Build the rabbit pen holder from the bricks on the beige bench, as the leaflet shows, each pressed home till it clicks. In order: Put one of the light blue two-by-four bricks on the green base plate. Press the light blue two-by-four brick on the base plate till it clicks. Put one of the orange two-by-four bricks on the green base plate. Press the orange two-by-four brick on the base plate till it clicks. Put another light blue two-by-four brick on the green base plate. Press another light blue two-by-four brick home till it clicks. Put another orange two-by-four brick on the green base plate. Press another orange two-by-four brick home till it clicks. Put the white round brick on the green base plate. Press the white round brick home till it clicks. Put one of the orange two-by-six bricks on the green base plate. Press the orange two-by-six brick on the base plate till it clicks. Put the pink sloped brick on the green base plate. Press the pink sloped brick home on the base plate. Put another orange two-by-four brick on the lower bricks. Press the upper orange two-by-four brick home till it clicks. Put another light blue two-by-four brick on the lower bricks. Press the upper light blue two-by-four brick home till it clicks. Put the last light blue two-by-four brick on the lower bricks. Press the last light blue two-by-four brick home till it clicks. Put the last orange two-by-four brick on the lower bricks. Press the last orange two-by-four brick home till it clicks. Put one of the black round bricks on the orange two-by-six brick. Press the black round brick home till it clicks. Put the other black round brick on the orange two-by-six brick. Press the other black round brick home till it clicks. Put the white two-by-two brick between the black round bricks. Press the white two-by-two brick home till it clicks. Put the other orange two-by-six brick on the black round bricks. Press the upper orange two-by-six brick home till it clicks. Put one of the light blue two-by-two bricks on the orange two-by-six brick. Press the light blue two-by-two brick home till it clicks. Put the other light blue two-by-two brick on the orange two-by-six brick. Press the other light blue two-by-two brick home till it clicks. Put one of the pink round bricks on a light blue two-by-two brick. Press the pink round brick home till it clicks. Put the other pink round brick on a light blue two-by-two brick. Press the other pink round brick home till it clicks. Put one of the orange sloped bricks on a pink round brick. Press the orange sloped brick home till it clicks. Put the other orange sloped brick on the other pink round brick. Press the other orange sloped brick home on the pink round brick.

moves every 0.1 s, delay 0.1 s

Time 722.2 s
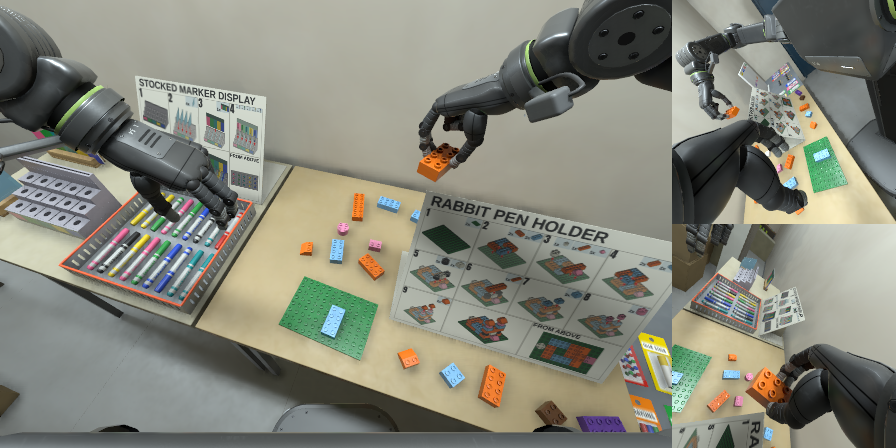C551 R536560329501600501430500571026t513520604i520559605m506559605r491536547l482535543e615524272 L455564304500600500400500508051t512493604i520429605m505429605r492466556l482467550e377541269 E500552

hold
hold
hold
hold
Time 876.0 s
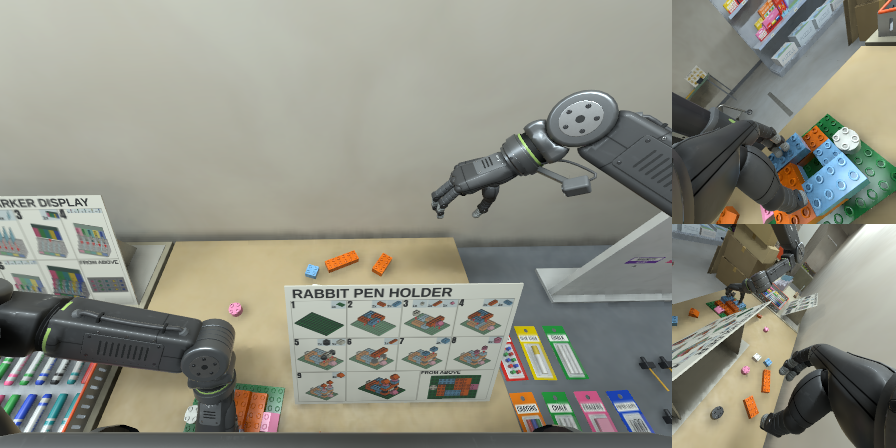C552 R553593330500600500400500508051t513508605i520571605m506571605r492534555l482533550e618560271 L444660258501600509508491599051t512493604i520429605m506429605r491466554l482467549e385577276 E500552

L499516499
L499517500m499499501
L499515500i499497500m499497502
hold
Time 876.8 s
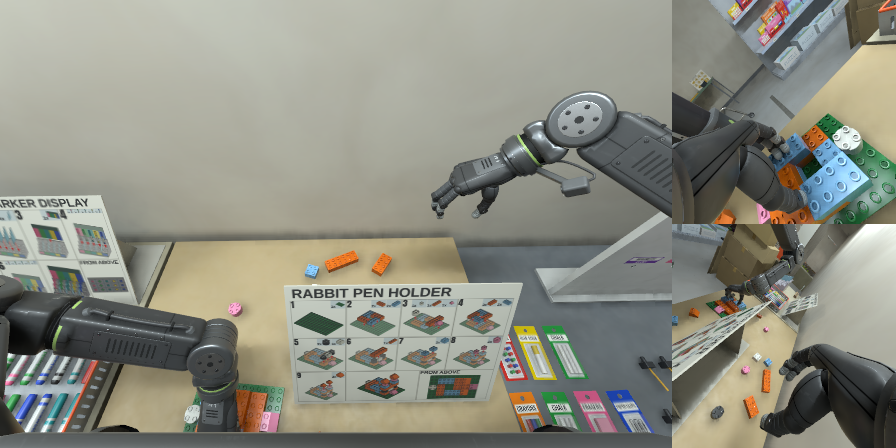C552 R553593330500600500400500508051t513508605i520571605m506571605r492534555l482533550e617561271 L443662257500600505509495599047t512493604i520433604m505433604r491466555l482467550e386578277 E500552

L499511501i499491502m499490504
L499506502i499490501
L500502502m499489503
L500499502i500491500m499489502
L500497500i500492500
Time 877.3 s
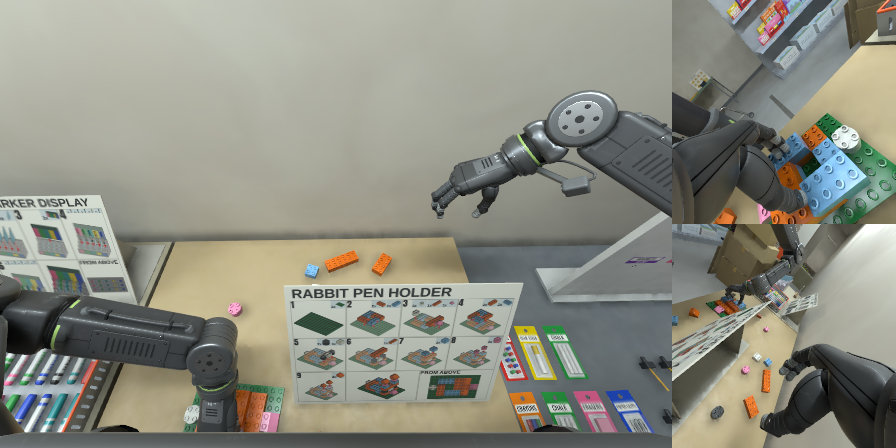C552 R553593330500600500400500508051t513508605i520571605m506571605r492534555l482533550e617561271 L444661258500600506509494599050t512493604i519429606m505430606r491466555l482467550e386578277 E500552

L500494499
L500491498i500497500
L500485499i500501500m500498500
L501477502501499500500i500505500m501504499
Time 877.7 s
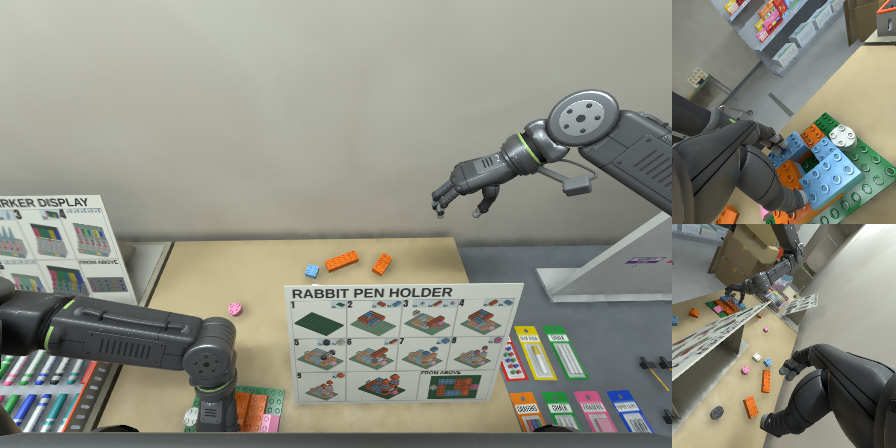C552 R553592330500600500400500508051t513508605i520571605m506571605r492534555l482533550e618560271 L444659258501600509508491599058t512493604i519422606m504421607r491466555l482467550e385577276 E500552

L502468507500495500500i501506499m501507498e493482499
L505459515499491500500m501506498e493475502
L508453525498486500500e495467507
L511449532498483500500e496466507
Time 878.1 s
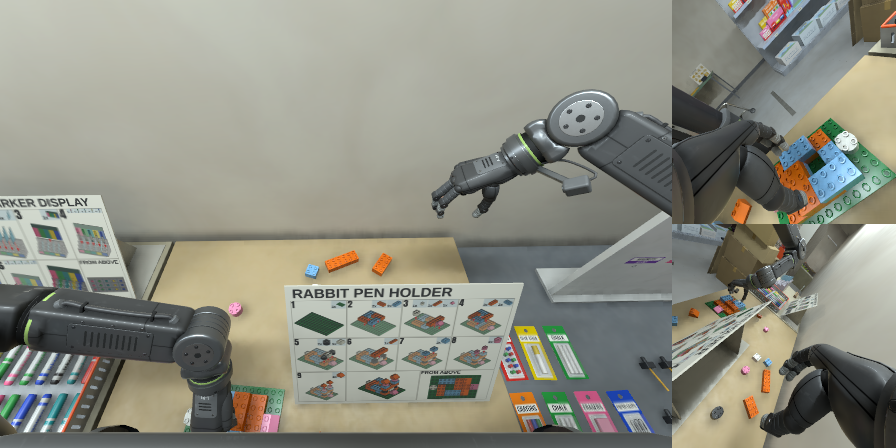C552 R553592330500600500400500508051t513508605i520571605m506571605r492534555l482533550e618560271 L445650261501600509504491599052t512493604i520428605m505427605r491466555l482467550e383572276 E500552

L513447536497481500500m500501500e497464508
L514447539497479500500e499464508
L514448540497478499500e500467506
L514448541497478499500e501465507
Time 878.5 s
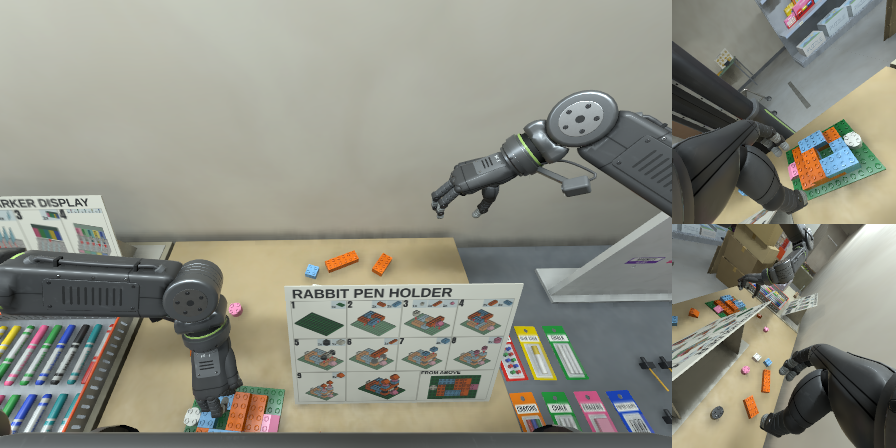C552 R553593330500600500400500508051t513508605i520571605m506571605r492534555l482533550e618560271 L448633272499600506484493598052t512493604i520429605m506429605r491466555l482467550e381560278 E500552

L514448541498477499500e503468505
L514448541498478499500e502472504
L514448541498478499500e506472506
L513449540498480498500e507471506
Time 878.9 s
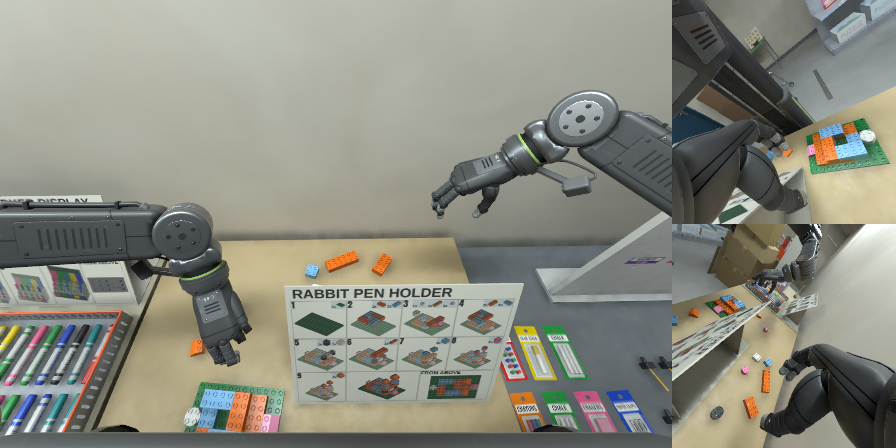C552 R553593330500600500400500508051t513508605i520571605m506571605r492534555l482533550e618560271 L453616285498600503459496591051t512493604i520429605m506429605r491466555l482467550e382550280 E500552

L513450539498481498500e507473506
L512457534499484498500
L509466526499488499500
L506478517
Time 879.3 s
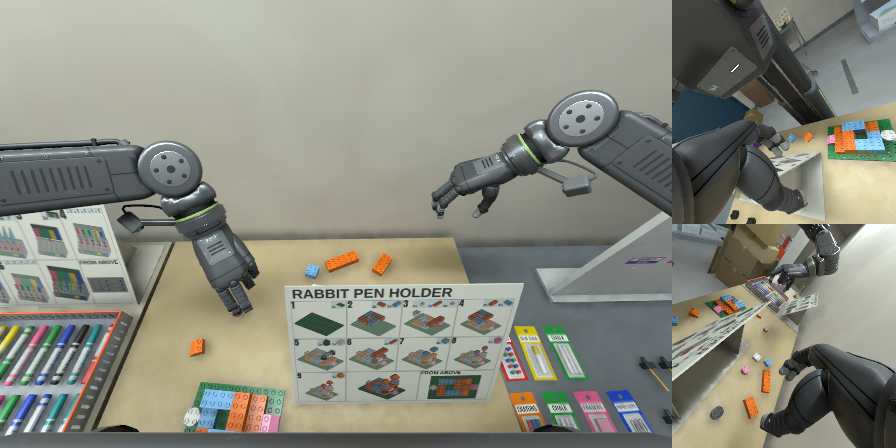C552 R553593330500600500400500508051t513508605i520571605m506571605r492534555l482533550e618560271 L457600298499600501441499581051t512493604i520429605m506429605r491466555l482467550e384541281 E500552

L503488508
hold
L500498500500499500500
hold
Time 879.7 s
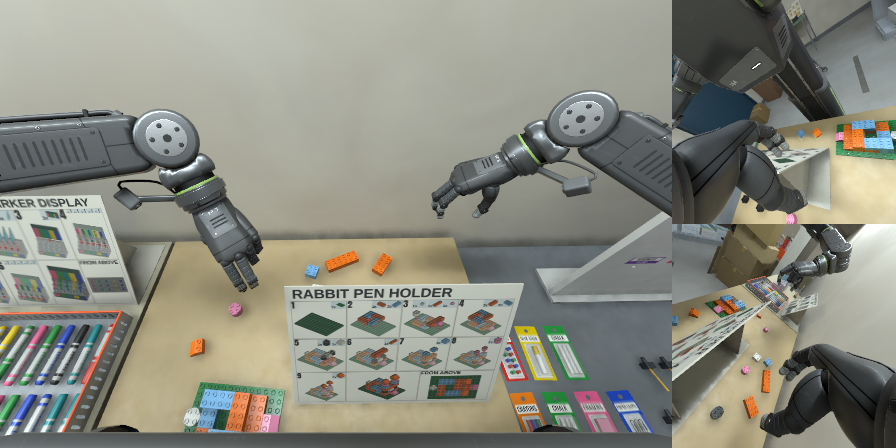C552 R553593330500600500400500508051t513508605i520571605m506571605r492534555l482533550e618560270 L459594302500600500436500577051t512493604i520429605m506429605r491466555l482467550e385539283 E500552

hold
B500500499
B500501492
B500503480
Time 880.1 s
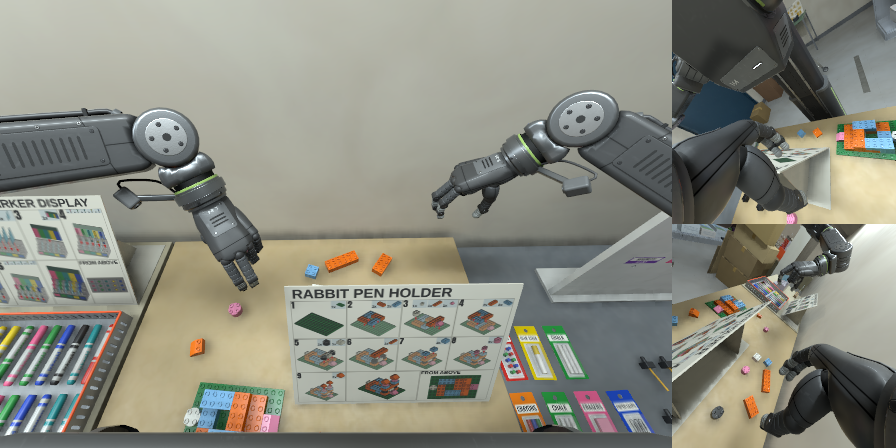C552 R553593330500600500400500508051t513508605i520571605m506571605r492534555l482533550e618560271 L459594302500600500436500576051t512493604i520429605m506429605r491466555l482467550e385539282 E500552

B501506465
B502508452
B502509441
B501510434
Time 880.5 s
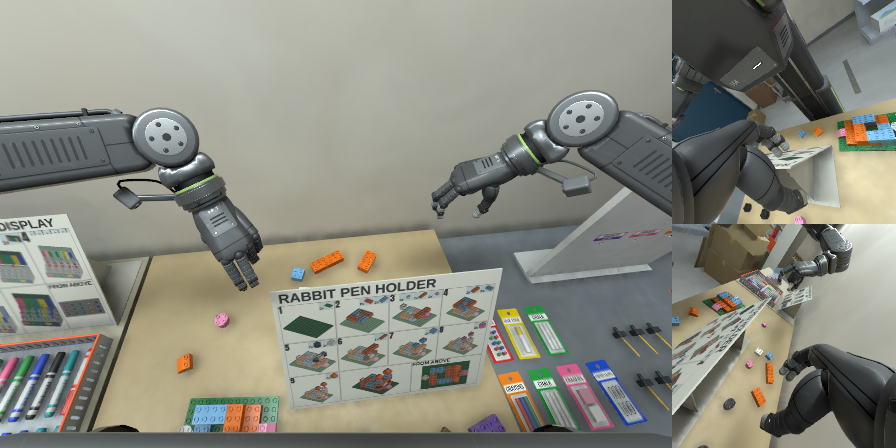C552 R553593330500600500400500508051t513508605i520571605m506571605r492534555l482533550e617560273 L459594302500600500436500576051t512493604i520429605m506429605r491466555l482467550e384539280 E500552

B502511429
B502512427
B502512428
B502510434
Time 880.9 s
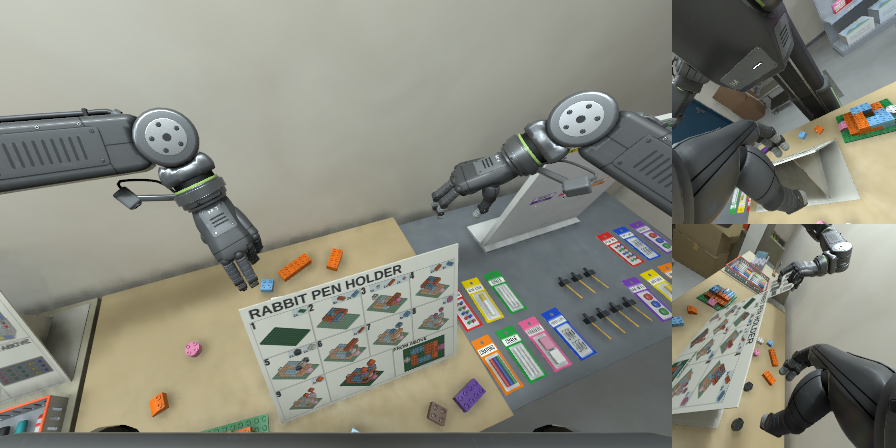C552 R553593330500600500400500508051t513508605i520571605m506571605r492534555l482533550e617560274 L459594302500600500436500577051t512493604i520429605m506429605r491466555l482467550e384539279 E500552

B502509442
B501508452
B500506465
B500503480
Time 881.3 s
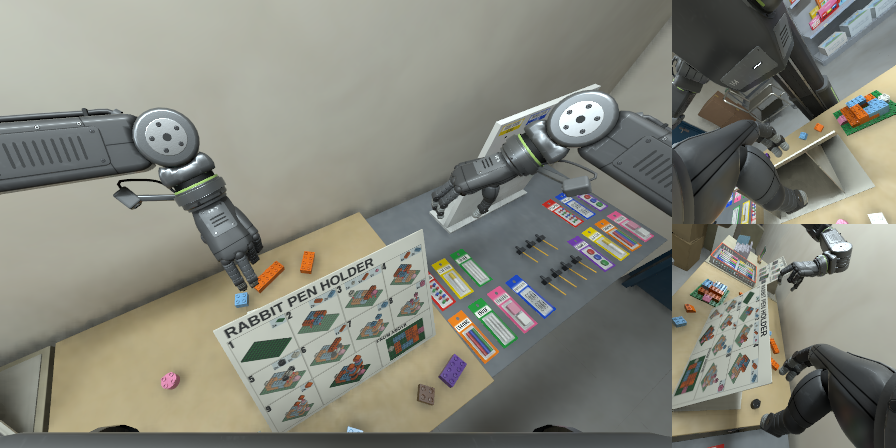C552 R553593330500600500400500508051t513508605i520571605m506571605r492534555l482533550e617560272 L459594302500600500436500577051t512493604i520429605m506429605r491466555l482467550e385539281 E500552

hold
hold
hold
hold
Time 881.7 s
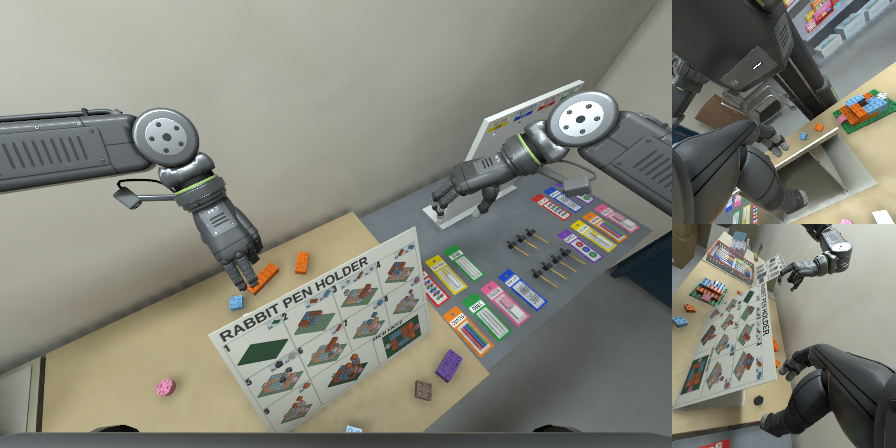C552 R553593330500600500400500508051t513508605i520571605m506571605r492534555l482533550e618560271 L459594302500600500436500577051t512493604i520429605m506429605r491466555l482467550e385539283 E500552

hold
L503513508500496500500
L506528519500492500500
L509543530500487500500
L511551537500483500500e515519520
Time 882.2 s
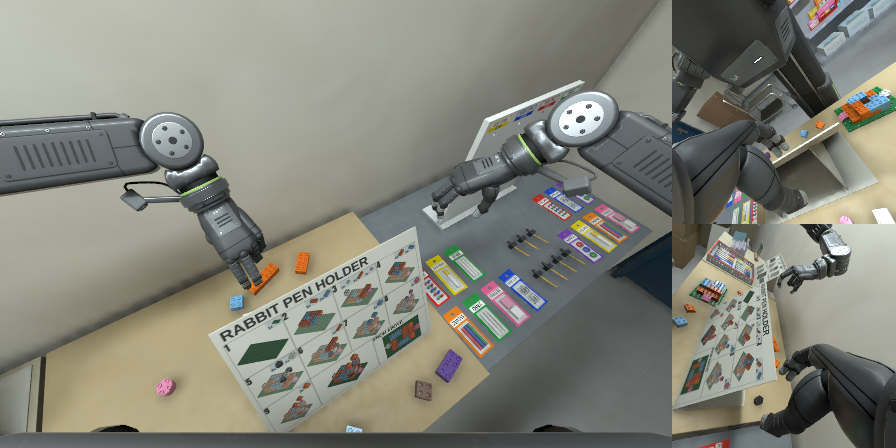C552 R553593330500600500400500508051t513508605i520571605m506571605r492534555l482533550e618560271 L460598305500600500433500574051t512493604i520429605m506429605r491466555l482467550e386541285 E500552

L512556540501481500500e517523521
L512557540501479500500e518524520
L512558540502478500500e521528520
L512558540502477500500e522529519
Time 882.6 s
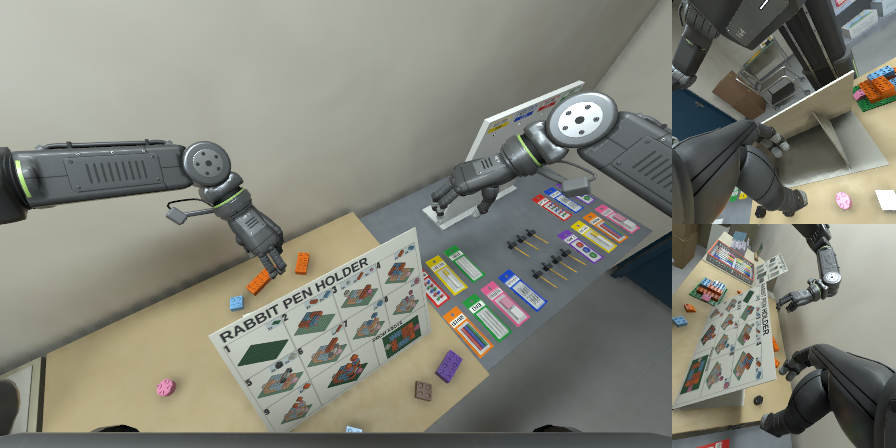C552 R553593330500600500400500508051t513508605i520571605m506571605r492534555l482533550e618561270 L464616317499600499420500559051t512493604i520429605m506429605r491466555l482467550e392548291 E500552

L512558541502477500500e524531518
L512558541502477500500e526532517
L512559540502478499500e529536516
L512559539502479499500
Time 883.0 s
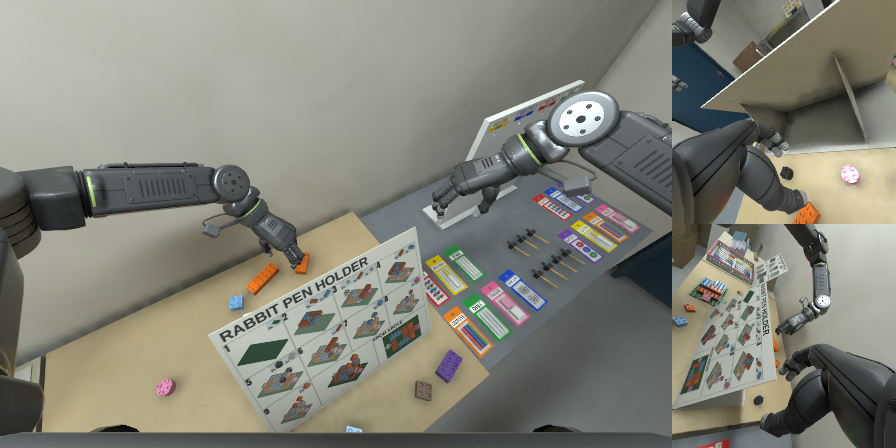C552 R553593330500600500400500508051t513508605i520571605m506571605r492534555l482533550e618560270 L468634331499600499407500537051t512493604i520429605m506429605r491466555l482467550e400558297 E500552

L510559536502481500500
L509557531502482500500
L506548521502487500500
L504537512502492500500
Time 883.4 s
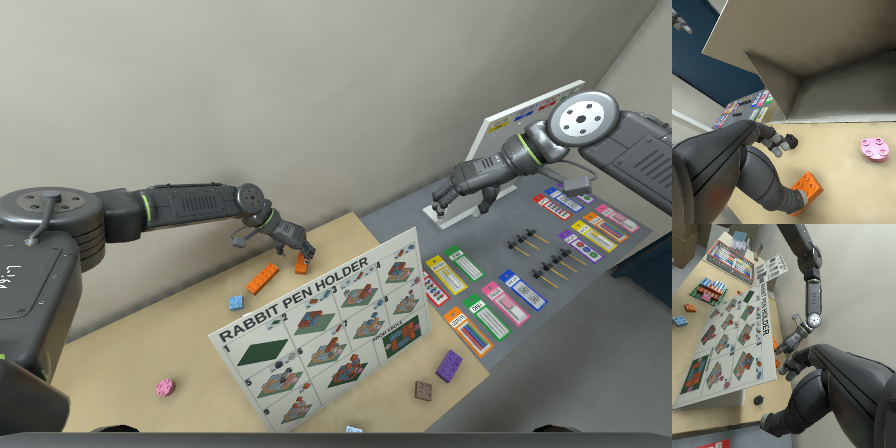C552 R553593330500600500400500508051t513508605i520571605m506571605r492534555l482533550e618560270 L471654343500600499401500516051t512493604i520429605m506429605r491466555l482467550e410571301 E500552

L501522504
L500511501501498500500
hold
hold
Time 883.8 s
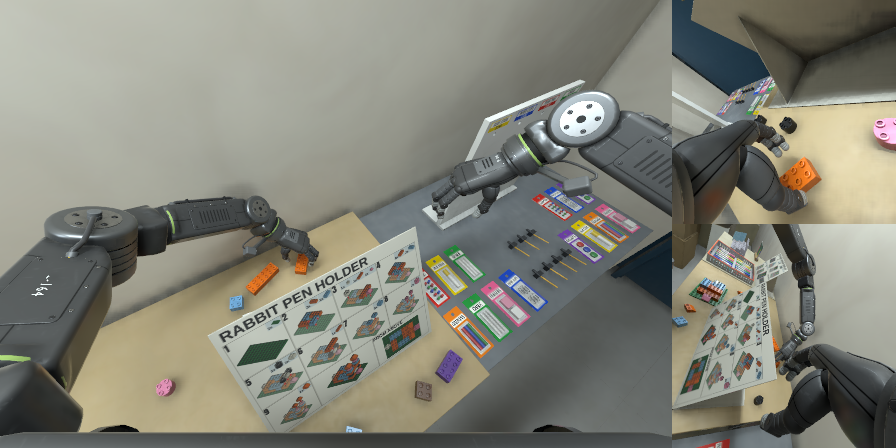C552 R553593330500600500400500508051t513508605i520571605m506571605r492534555l482533550e618560270 L473663347500600500400500509051t512493604i520429605m506429605r491466555l482467550e415578301 E500552

hold
L500504499
L500509500t500497500i500504500m500503500e508505501
L500515500t500492500i500509500m500508500
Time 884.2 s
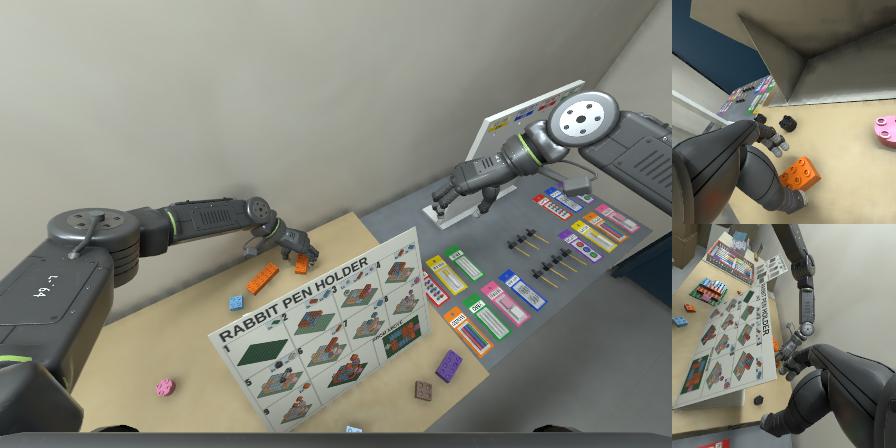C552 R553593330500600500400500508051t513508605i520571605m506571605r492534555l482533550e618560270 L473664347500600500400500509051t512493604i520429605m506429605r491466555l482467550e415579301 E500552

L500517500501499500500t500488500i500513500m500512500
L500515499t500489500i500511500m500512500
L500511499t500496500i499502500m500502500
Lt501484496i499507499m499507498r500500499l500500499
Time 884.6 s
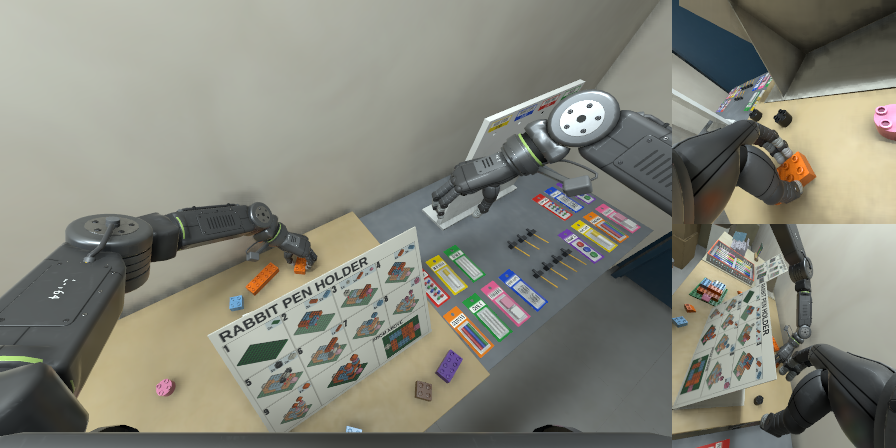C552 R553592330500600500400500508051t513508605i520571605m506571605r492534555l482533550e618560270 L473669347500600500400500508028t512482605i520441605m506441605r491466555l482467550e418582301 E500552

L499504498r500500498l500500498
Lt502483496i499509498m500509498
Lt502482495i499510497m500509497r500500498l500500498
Lt502481495m500510497r500500498l500500498
Lt502480494
Lt502479494i499511498m499510497r500499498l500499499
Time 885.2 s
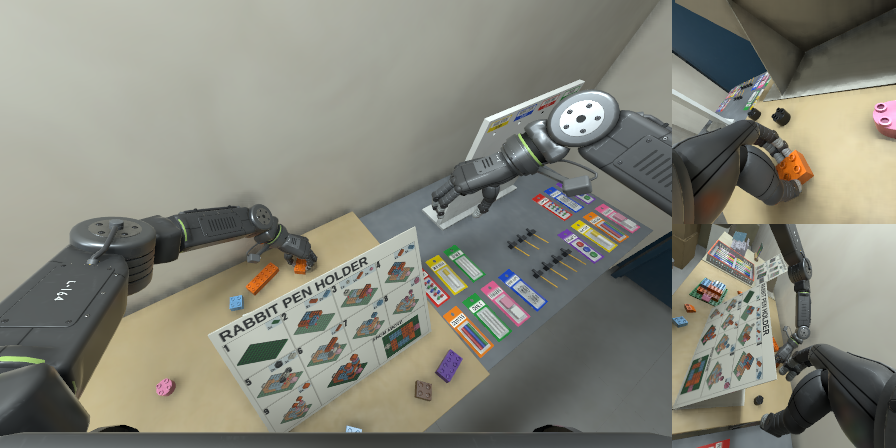C552 R553593330500600500400500508051t513508605i520571605m506571605r492534555l482533550e618560271 L473670347500600501400500508026t512481604i520442605m506441605r492466552l482467547e418583301 E500552

Lt503477493i498511497m499511496
L499492499500499500500
L499477499499496500500t503475492i498513497m500512496l501500499
L495459497500490500500e473465502
L488447492500482501500t503473490i499514496m500513495r500500499l500500499e461451498
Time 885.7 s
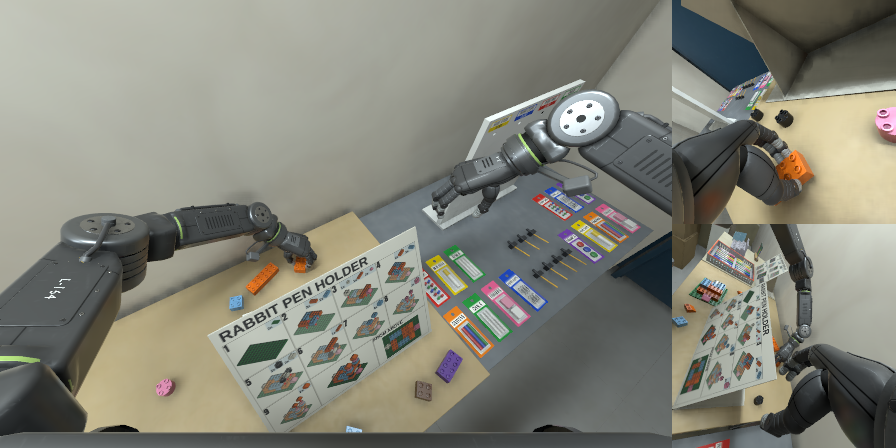C552 R553593330500600500400500508051t513508605i520571605m506571605r492534555l482533550e618560270 L473666347500600500400500505026t512480604i519442605m505442605r492465550l482466546e417581300 E500552

L477447483500476500500t503472490m499513495e453443491
L465455475499471500500t503471489i498515495m499514495r500500498l500500499
L454469468499469499500t503470489r500499498e451451474
L448482464499467499500t503472490l500499498e459454473
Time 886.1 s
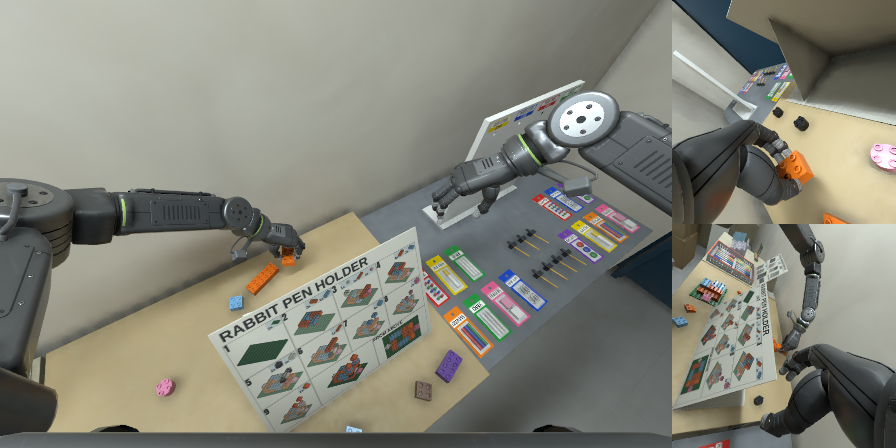C552 R553593330500600500400500508051t513508605i520571605m506571605r492534555l482533550e618560270 L465651342498600501402499479026t512480604i519442605m505442605r492465549l482466545e403563299 E500552

L450492465499470499500t503475491i499513496m499512495r500499499e470460476
L463496469499476498500t502477493i499512497m500511496e472481475
Re499500502 L472498474499482498500t502479494i499510497m500510497r500500499e468505466
L476499478499485499500t502481494m500509497e465521458
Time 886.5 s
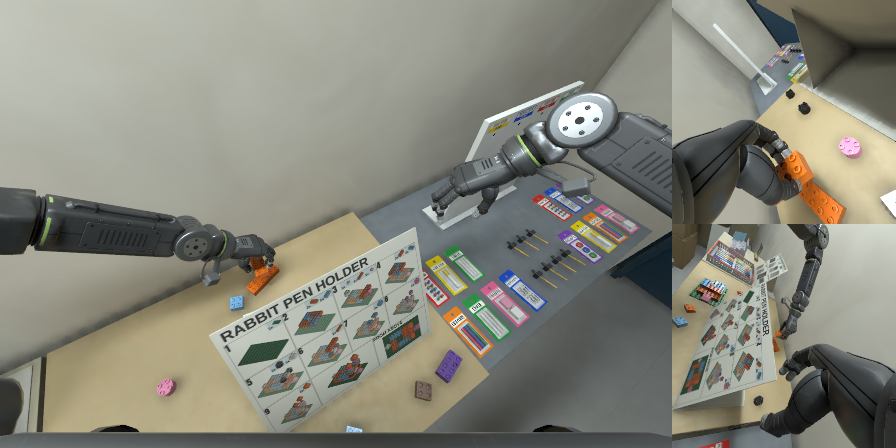C552 R553593330500600500400500508051t513508605i520571605m506571605r492534555l482533550e618560270 L450648332499600500414500449026t512480604i519442605m505442605r492464548l482465543e391550290 E500552

L475499481499485500500t501482495i500509497m499508497e468523456
L467500477500481500500e469519450
L457500471500476500500t502478493i499511497m500511496
L450503466500473501500t503473491i498513496m500513495
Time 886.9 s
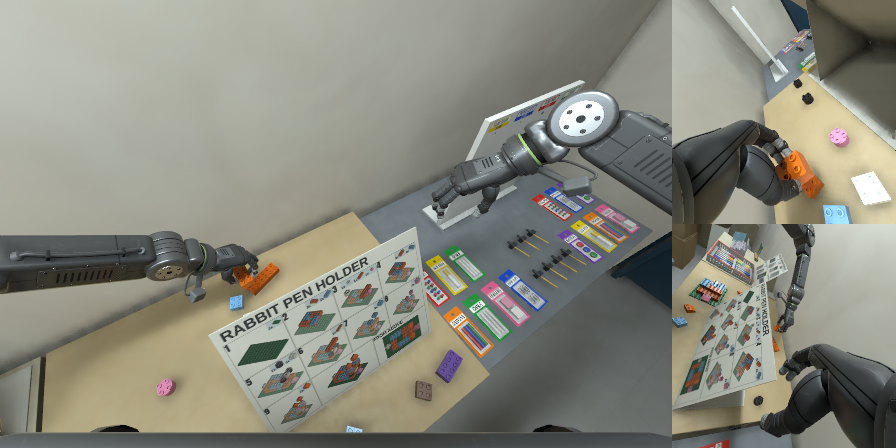C552 R553593330500600500400500508051t513508605i520571605m506571605r492534555l482533550e618560270 L441648325500600499425499433026t512481604i520442605m505441605r492464547l482465543e380557275 E500552

L449506466500473501500t503469488i498516495m499515494
L459510472500479501500t504468487i498517495m499516493
L472513481501485500500
L485512490500491500500t504469488i498516495m499515494
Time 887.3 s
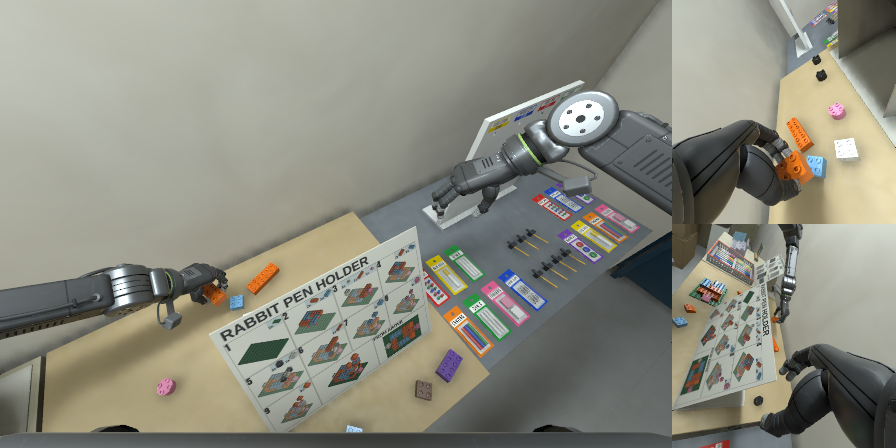C552 R553592330500600500400500508051t513508605i520571605m506571605r492534555l482533550e618560271 L426650316500600499447499415025t512480604i520442605m505442605r492464547l482465543e371560256 E500552

Lt503472490i498514496m499514495
Lt503476492i498512497m499512496
Lt503479493i498511497m500510496
Lt502481495i499510498m500509497
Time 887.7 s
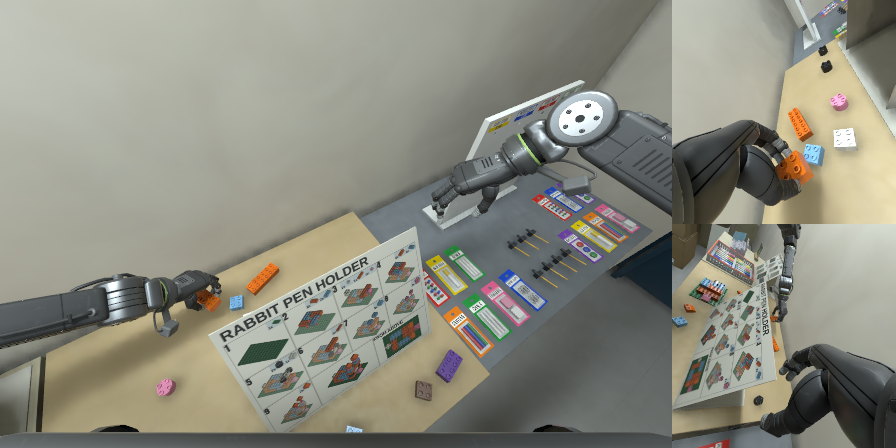C552 R553593330500600500400500508051t513508605i520571605m506571605r492534555l482533550e618560271 L423653314500600499452499412026t512480604i520442605m505441605r492464547l482465543e371561253 E500552

Lt502483495i499509497
hold
hold
Lt503477493i499512497m499511496
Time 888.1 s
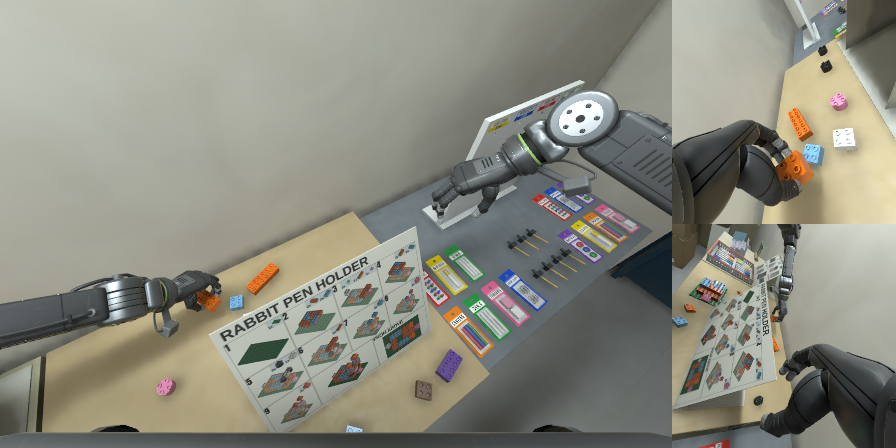C552 R553593330500600500400500508051t513508605i520571605m506571605r492534555l482533550e618560271 L423653314500600499452499412026t512481604i520442605m506441605r492464547l482465543e371561253 E500552

L501500499t504466486i498517494m499516493
Lt504464484i497519494m499518492
Lt505463484i497520493m499519492
Lt505464485i498519494
